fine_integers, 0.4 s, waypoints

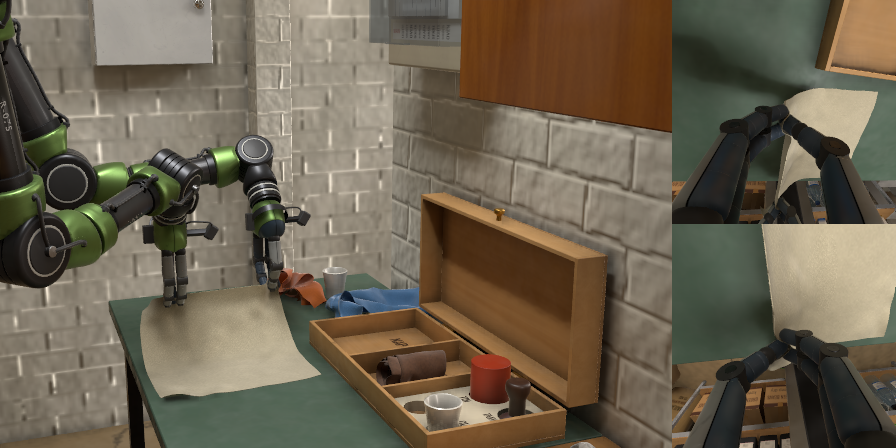R 375 108 106, 0 -5 -100, 0 -100 5, 0, tips 0 -5 145, 12 4 147, -12 4 147. L 560 122 109, 0 -9 -100, 3 -100 9, 0, tips 0 4 146, 12 -4 147, -12 -4 147. Base. Camera 109 -1396 586, 35 91 -23, 93 -36 0
37456,10832,10596,30929,-35,21,0,0,-455,14518,1151,363,14707,-1152,391,14714,56045,12223,10924,30497,505,36,0,0,361,14579,1151,-423,14747,-1152,-369,14679,0,0,0

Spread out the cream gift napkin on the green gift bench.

37404,10828,10520,30912,-32,-4,33,0,1963,13058,1152,-1521,13700,-1152,-1565,13684,56035,12213,10849,30493,510,23,0,0,-2125,13051,1152,1667,13610,-1151,1559,13651,-1,-6,1
